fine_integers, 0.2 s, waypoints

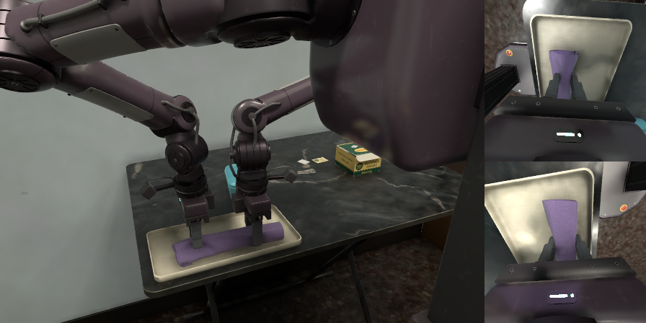R 350 132 774, 0 0 -100, -100 3 0, 37. L 359 265 795, 0 0 -100, 100 -3 0, 23. Base. Camera -282 368 1272, 86 -29 -42, -33 -94 -3
35022,13200,77369,21826,-22582,27,3733,35913,26537,79461,22512,21892,53,2276,0,0,0

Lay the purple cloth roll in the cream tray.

35014,13212,77340,21885,-22525,13,3443,35911,26534,79318,22506,21890,53,2045,-4,2,0
